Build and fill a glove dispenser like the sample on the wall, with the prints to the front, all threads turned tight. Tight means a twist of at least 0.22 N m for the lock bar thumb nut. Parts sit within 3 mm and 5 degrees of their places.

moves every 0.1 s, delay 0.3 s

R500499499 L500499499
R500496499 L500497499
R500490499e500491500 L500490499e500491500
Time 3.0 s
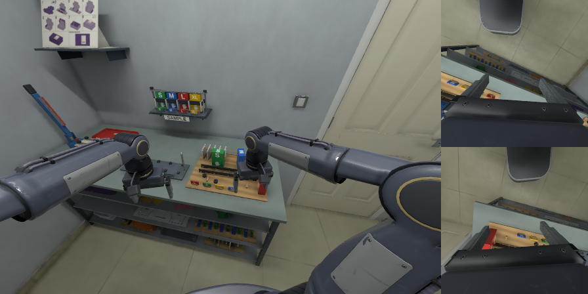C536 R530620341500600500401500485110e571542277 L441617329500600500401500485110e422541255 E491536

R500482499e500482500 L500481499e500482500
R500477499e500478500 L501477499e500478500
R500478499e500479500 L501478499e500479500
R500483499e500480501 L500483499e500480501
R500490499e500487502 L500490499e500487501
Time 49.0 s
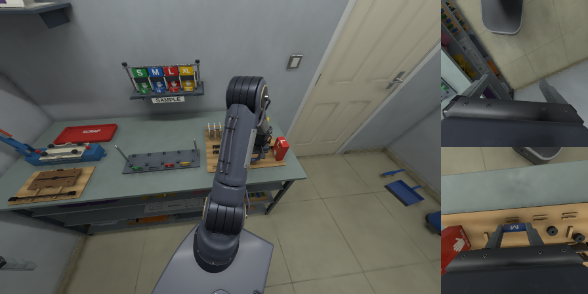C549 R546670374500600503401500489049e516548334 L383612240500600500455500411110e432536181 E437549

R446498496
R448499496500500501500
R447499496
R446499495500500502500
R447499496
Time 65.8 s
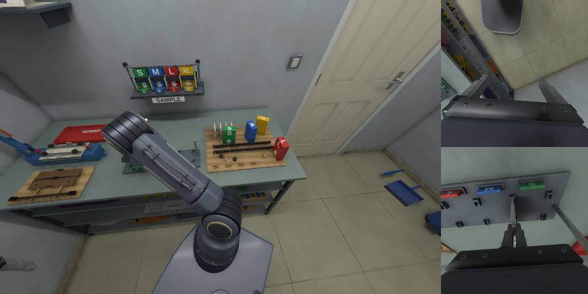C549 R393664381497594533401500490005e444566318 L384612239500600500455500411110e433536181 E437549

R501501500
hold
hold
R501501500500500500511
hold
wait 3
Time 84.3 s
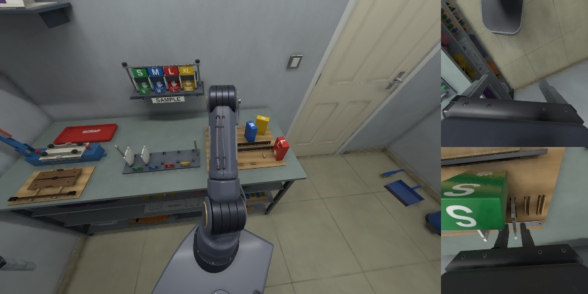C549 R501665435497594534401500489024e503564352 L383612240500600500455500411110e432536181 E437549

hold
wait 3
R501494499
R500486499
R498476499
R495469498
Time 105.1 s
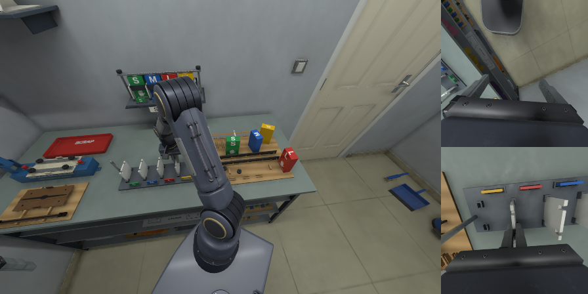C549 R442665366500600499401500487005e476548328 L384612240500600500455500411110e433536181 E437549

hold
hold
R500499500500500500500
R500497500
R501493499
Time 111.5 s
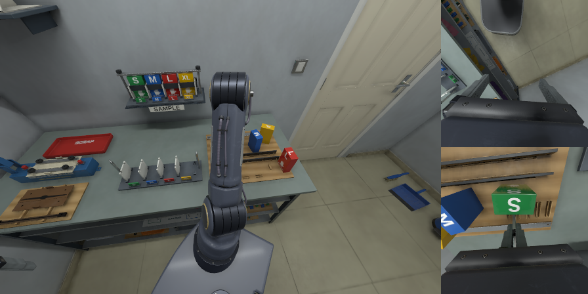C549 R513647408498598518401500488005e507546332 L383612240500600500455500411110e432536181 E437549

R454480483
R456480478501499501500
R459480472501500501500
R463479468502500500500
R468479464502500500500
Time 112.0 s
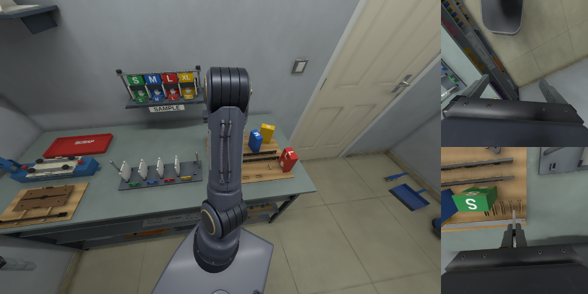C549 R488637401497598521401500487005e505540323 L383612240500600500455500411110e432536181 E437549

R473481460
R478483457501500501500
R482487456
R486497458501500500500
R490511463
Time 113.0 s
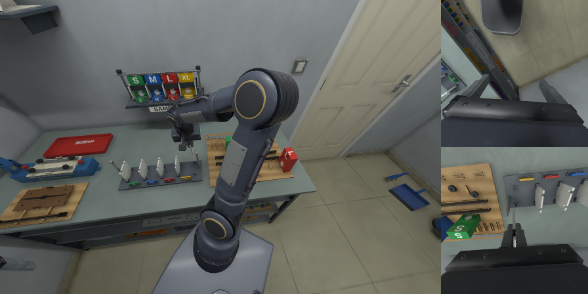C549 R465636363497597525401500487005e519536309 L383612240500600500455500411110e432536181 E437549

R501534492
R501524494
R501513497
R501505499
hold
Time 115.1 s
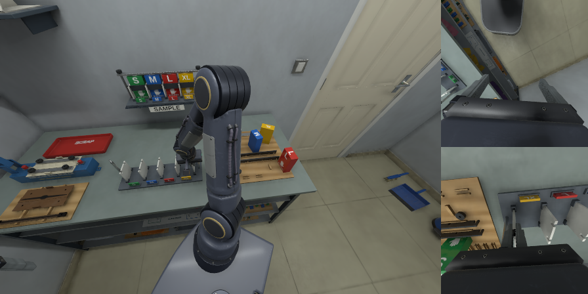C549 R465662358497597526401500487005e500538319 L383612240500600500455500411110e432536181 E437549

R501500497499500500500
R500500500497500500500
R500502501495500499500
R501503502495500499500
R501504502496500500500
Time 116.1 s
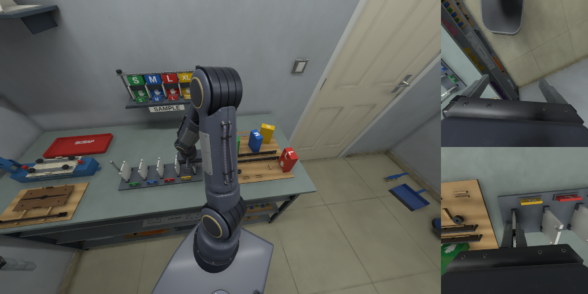C549 R465665359498598517401500487005e498541323 L383612240500600500455500411110e432536181 E437549

R501500500500500500511
hold
hold
hold
hold
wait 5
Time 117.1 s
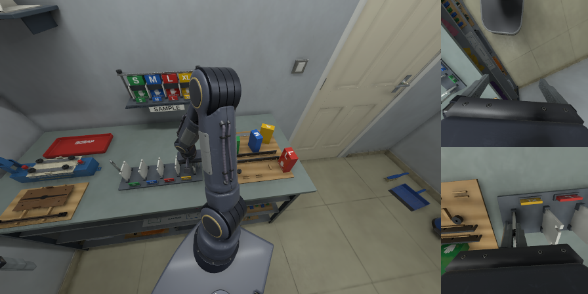C549 R465665359498598517401500487008e498541324 L383612240500600500455500411110e432536181 E437549

hold
R500493499
R500485499
R501474499
R501464499
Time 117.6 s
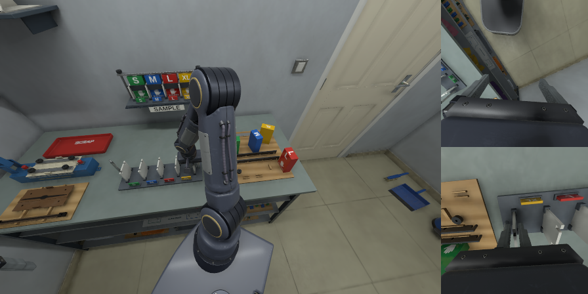C549 R465664359498598517401500487016e499540323 L384612240500600500455500411110e432536181 E437549

R502456502500499500500
R505453506500497500508
R512460514499494500500
R518470523499491500500
R526484531499488499500
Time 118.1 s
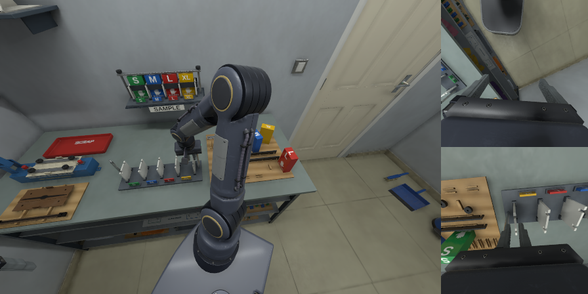C549 R466645360497598518401500485016e514536312 L383612240500600500455500411110e432536181 E437549

R531495536498485499500
R536501537498483499500
R538503535499481499500
R540504532499481499500
R542505530499481499500
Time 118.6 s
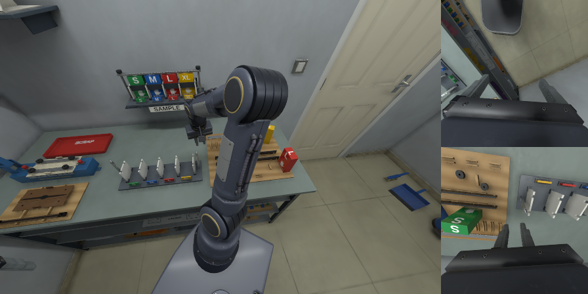C549 R480637377494599513408500462024e515536312 L383612240500600500455500411110e432536181 E437549

R543505525499480498500
R544504521499480498500
R545504516499481498500
R547504513499481498500
R547504508499480498500
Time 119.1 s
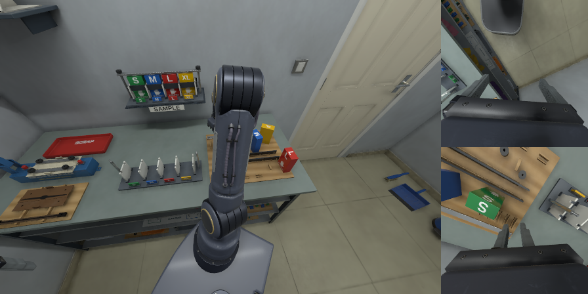C549 R503640393493599508427500432024e509540322 L383612240500600500455500411110e432536181 E437549

R548504504499480498500
R549504499499481498500
R550504495499481498500
R551504491500480498500
R550504488500481498500
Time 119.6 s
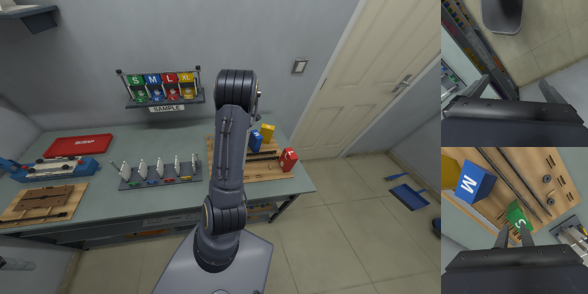C549 R528642397494600503456500410024e511545331 L383612240500600500455500411110e432536181 E437549

R550506484500482497500
R549509482500482497500
R544515481500484498500
R538523481500487499500
R531533483500489499500
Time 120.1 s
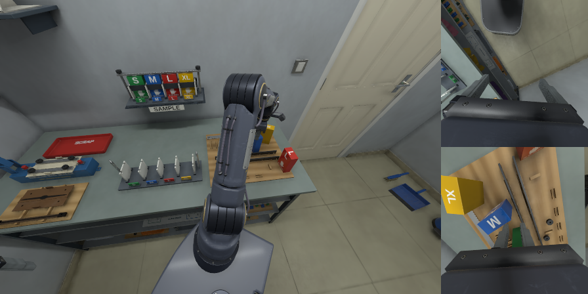C549 R556646391498600500490500401024e518549335 L383612240500600500455500411110e432536181 E437549

R526540485500491498500
R520539487500493498500
R514531490501495499500
R509521493501497500500
R505513496500498500500
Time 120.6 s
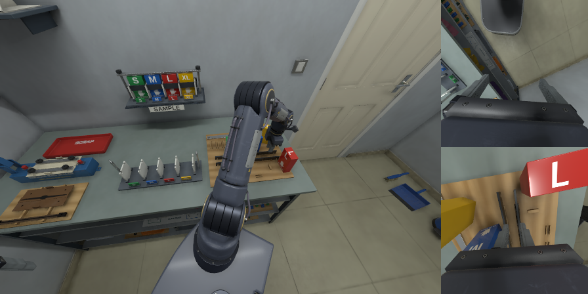C549 R572664382500600500509500400024e526557342 L383612240500600500455500411110e432536181 E437549

R502505499
hold
hold
hold
hold
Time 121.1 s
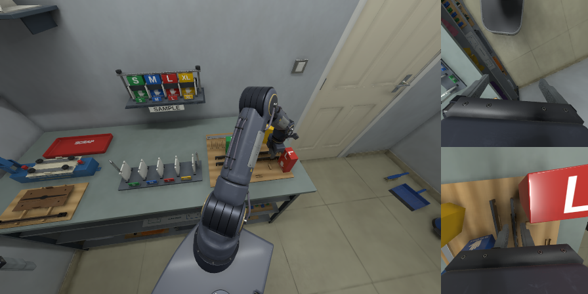C549 R575671381500600500513500401024e529561344 L383612240500600500455500411110e432536181 E437549

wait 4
R500504499
R500509499
R500514499
R500516499500500500476
R500515499
R500510500
R500504499
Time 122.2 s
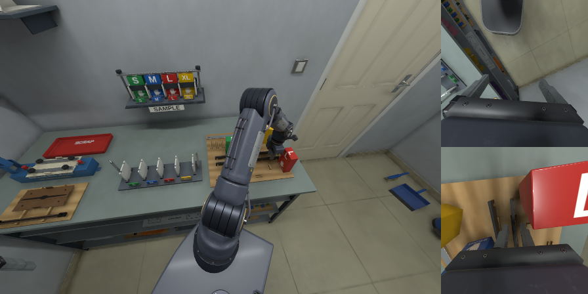C549 R575676381500600500512500401024e530564346 L383612240500600500455500411110e432536181 E437549

R500501499
hold
hold
hold
hold
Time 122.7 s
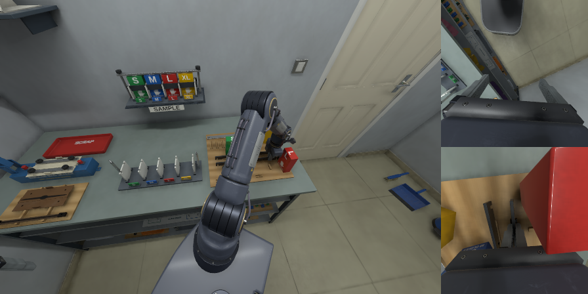C549 R575680381500600500513500401005e531566347 L383612240500600500455500411110e432536181 E437549

R500493499
R499486499
R496475500e489486493
R490467502
R482461505
R475460507500500500500
R467460509
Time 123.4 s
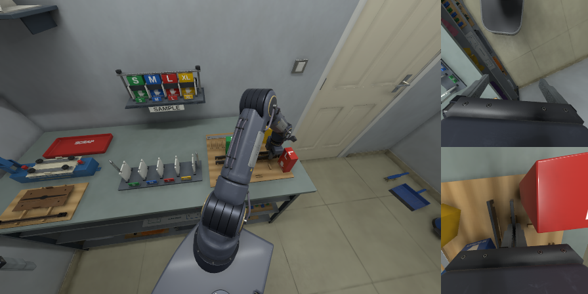C549 R573672381500600500512500401005e527560344 L383612240500600500455500411110e432536181 E437549

R462463509
R460466509
R458469508
R456476507
R452483507
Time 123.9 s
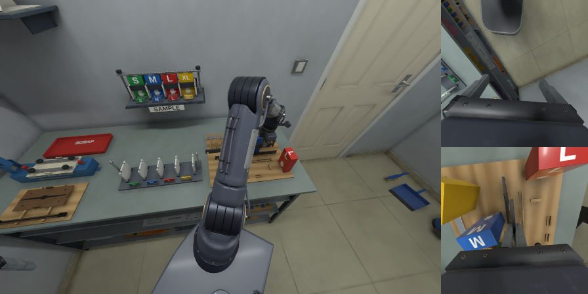C549 R557652386501600500513500401005e517548333 L383612240500600500455500411110e432536181 E437549

R449491505
R447496502
R446498500
R446499498
R446499495
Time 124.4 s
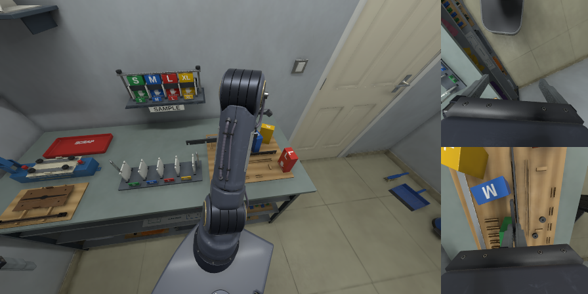C549 R530642390501600500513500401005e512542326 L383612240500600500455500411110e432536181 E437549

R447499493
R447501490
R448504488
R448506486
R450508484
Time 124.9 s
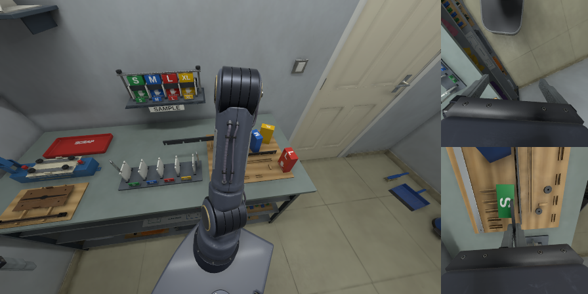C549 R501642389501600500513500401005e509541324 L383612240500600500455500411110e432536181 E437549

R450510481
R452510480
R453511478
R455511478
R464510481
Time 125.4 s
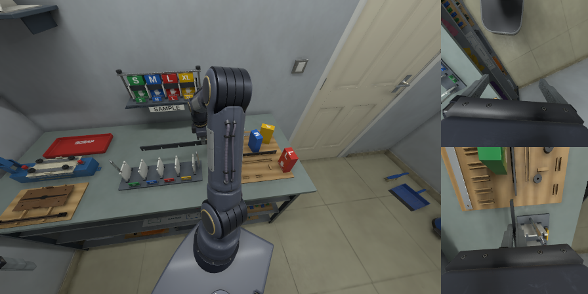C549 R473647381501600500512500401005e502542326 L383612240500600500455500411110e432536181 E437549

R472510484
R482508489
R492505495
R498502498
hold
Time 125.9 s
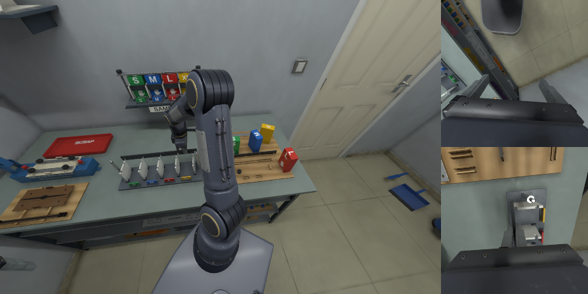C549 R453654371501600500513500401005e493544328 L384612240500600500455500411110e433536181 E437549

hold
hold
R501499499500500501500
hold
hold
hold
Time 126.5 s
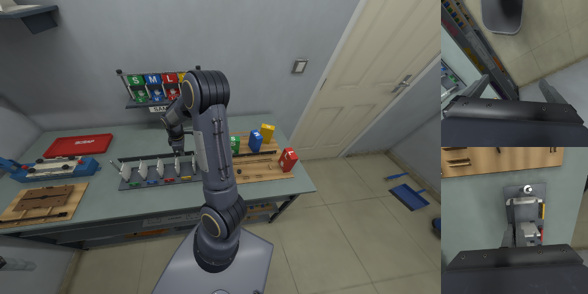C549 R451655370500600500513500401005e493544329 L384612240500600500455500411110e433536181 E437549

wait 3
R501500499500499499500
R501504499
R501507500
R501508500
R501509499
R501509499
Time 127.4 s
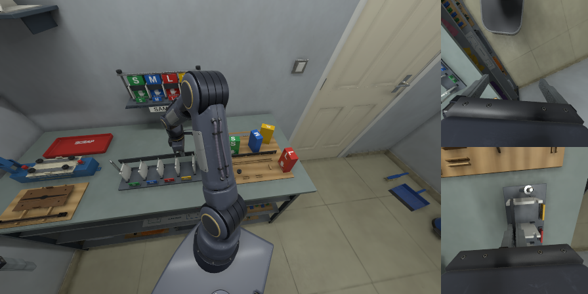C549 R451657370501600500514500401005e492545330 L384612240500600500455500411110e433536181 E437549

R501508499
R500506499
R500506499
R501506499
R501506499
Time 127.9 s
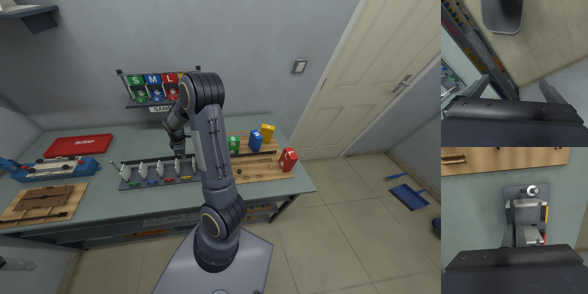C549 R451662370501600500513500401005e490547332 L384612240500600500455500411110e433536181 E437549

R501505499
R501503499
R501501499
hold
hold
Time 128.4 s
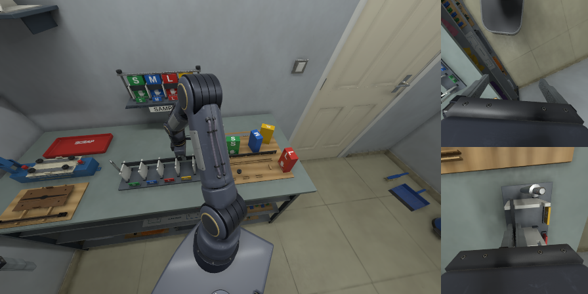C549 R452665370500600500513500401005e489548333 L384612240500600500455500411110e433536181 E437549

R501500499500500499511
hold
hold
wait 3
R501496499
R501490499
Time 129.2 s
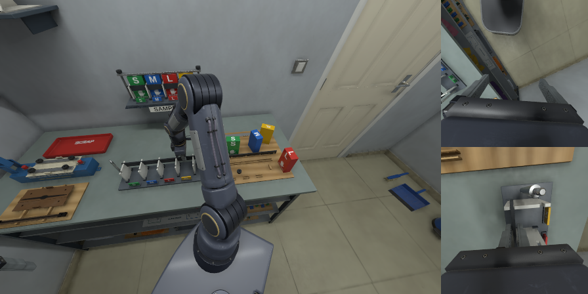C549 R452665370500600500513499401016e488548333 L384612240500600500455500411110e432536181 E437549

R503483501
R506475504
R514473508500500501508
R524476514500500502500
R534481520500501502500
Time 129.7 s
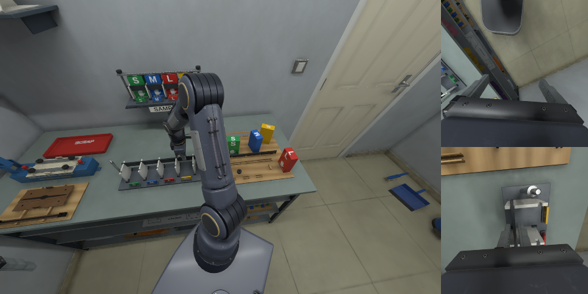C549 R452660371501600500513500401016e492545330 L384612240500600500455500411110e433536181 E437549

R541488524500500503500
R546492525500500503500
R548493524500500503500
R547493521500500503500
R549493519500500503500
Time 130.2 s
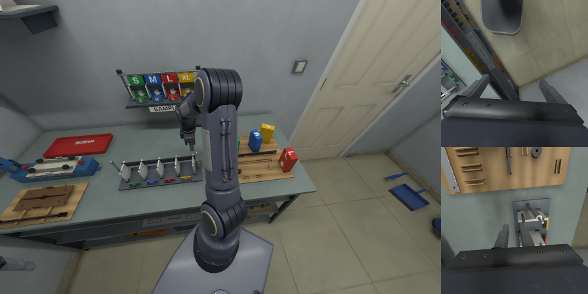C549 R469650381496600499513500401024e503543328 L384612240500600500455500411110e432536181 E437549

R550493517499500503500
R550493515499500503500
R552494513500500503500
R552495510500500503500
R553495508500500503500
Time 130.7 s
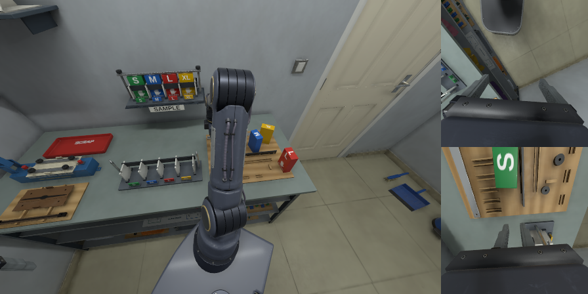C549 R495646392490600498513500401024e509544329 L383612240500600500455500411110e432536181 E437549

R553496506500500503500
R552497503500500503500
R554497500500500503500
R554497498500500503500
R552497496500500503500
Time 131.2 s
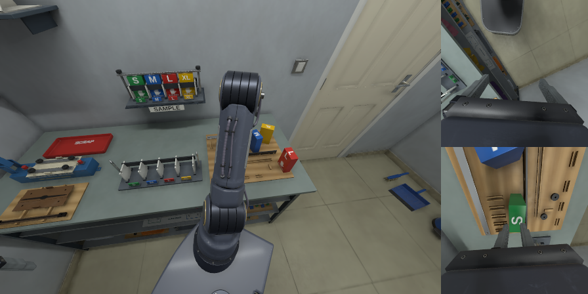C549 R524644397484599498513500401024e515548334 L383612240500600500455500411110e432536181 E437549

R552498494500501503500
R552501492500501503500
R546509492500500503500
R537519492500500502500
R529530493500500501500
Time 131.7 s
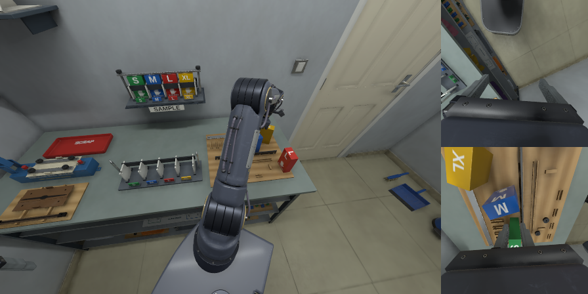C549 R553643396478598497512500401024e525555340 L383612240500600500455500411110e432536181 E437549

R522541494500500501500
R515543495
R511540496e509524514
R506528498500500500500e505518510
R503518498
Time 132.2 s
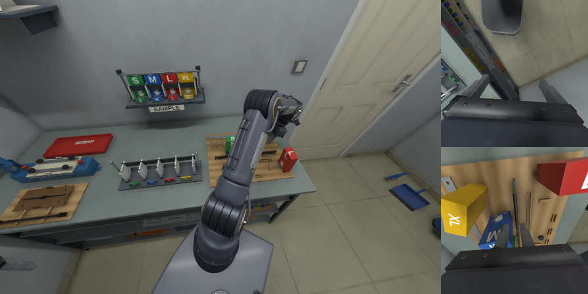C549 R570659393474597497513500401024e535568347 L383612240500600500455500411110e432536181 E437549

R502509498
hold
hold
hold
hold
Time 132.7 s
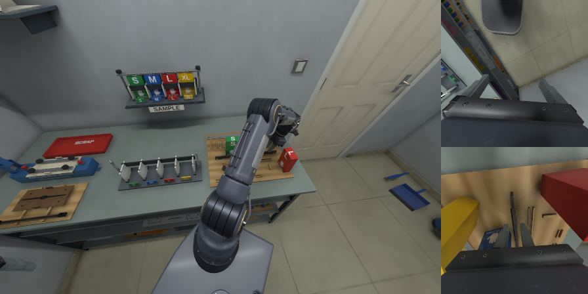C549 R572671392474597497513500401024e537574350 L383612239500600500455500411110e432536181 E437549

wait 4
R500504499
R500510499
R500515499
R501517500501500500476
R501515499
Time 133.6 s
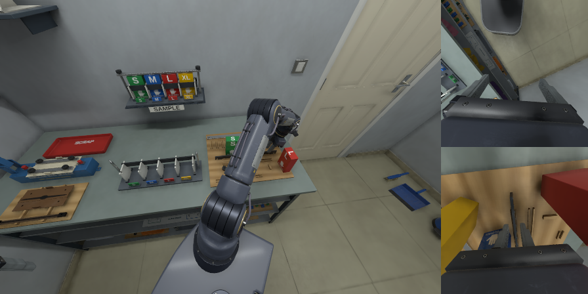C549 R572673392474597496512500401024e537575350 L383612240500600500455500411110e432536181 E437549

R500510499
R499505499
hold
hold
hold
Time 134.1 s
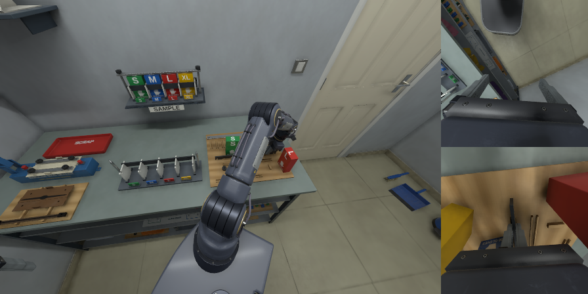C549 R573680392474597497512500401005e539578352 L383612240500600500455500411110e432536181 E437549

hold
R500495499
R499488499
R499475499
R499463499
R497455499
R495451500
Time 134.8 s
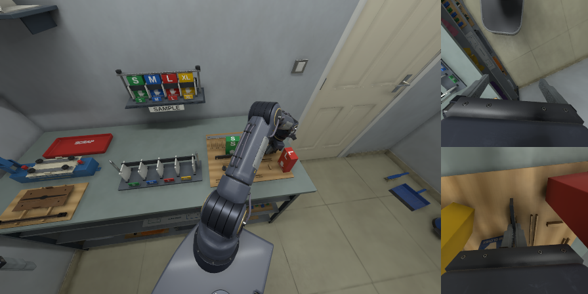C549 R572676392475597497513500401005e538575350 L383612240500600500455500411110e432536181 E437549

R491450500
R486454500
R477463501
R469473502
R459482502
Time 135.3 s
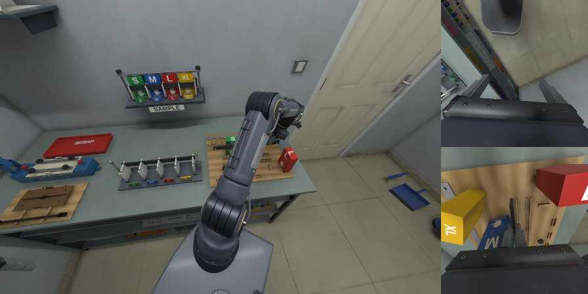C549 R569652393475597498513501401005e532562343 L383612240500600500455500411110e432536181 E437549

R453490501
R451494500
R449495499
R449495496
R449494494
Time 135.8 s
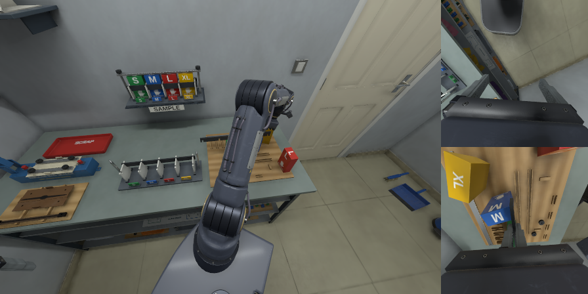C549 R549641394475597497512500401005e522551336 L383612240500600500455500411110e432536181 E437549

R450494492
R450495490
R451495487
R451495485
R452494484
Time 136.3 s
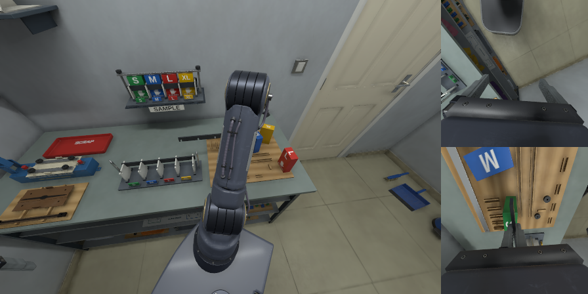C549 R521639392475597497512501401005e516543327 L383612240500600500455500411110e432536181 E437549

R452495482
R453495479
R454495477
R456495476
R456495475
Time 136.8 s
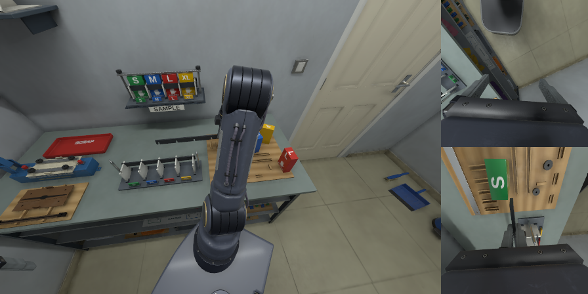C549 R494637384475597497512501401005e514538318 L383612240500600500455500411110e432536181 E437549

R458495473
R459497471
R462502472
R465509473
R473521477
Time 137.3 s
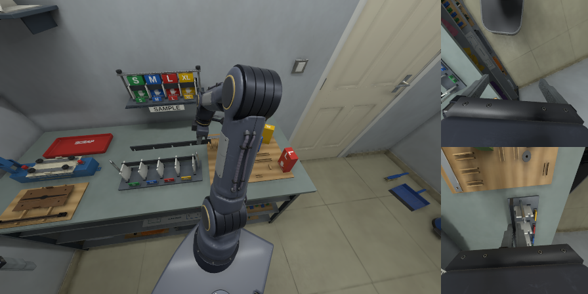C549 R469635370475597498512501401005e515537313 L383612240500600500455500411110e432536181 E437549

R480531482
R488533489
R494530493
R498521496
R500512498
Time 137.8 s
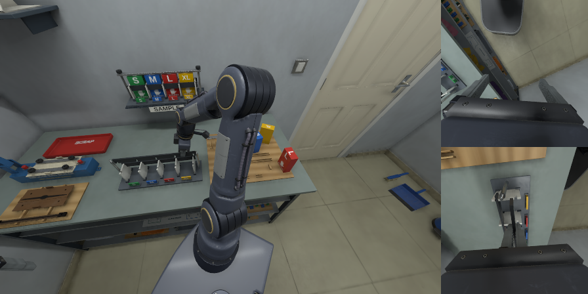C549 R454646359475597497513500401005e511539320 L383612240500600500455500411110e432536181 E437549

R501505499
hold
R500499499
hold
hold
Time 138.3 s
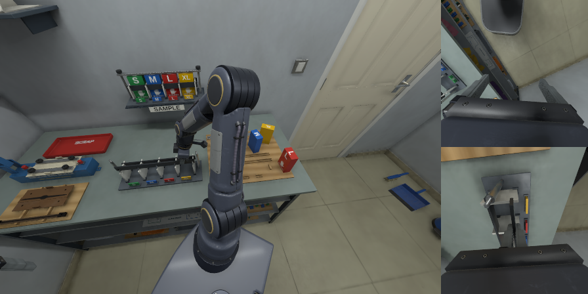C549 R452655357475597497512500401005e508541324 L384612240500600500455500411110e432536181 E437549

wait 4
R501499499499499501500
R502500499
R501503499
R501506499500500500500
R501509499
R501509499
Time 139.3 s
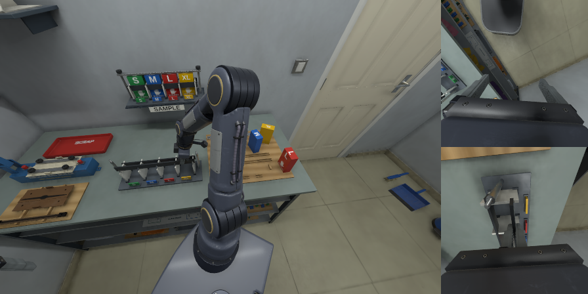C549 R453655357474597496513500401005e508541324 L383612240500600500455500411110e432536181 E437549

R501508499
R500507499
R500507500
R500507500
R501506499
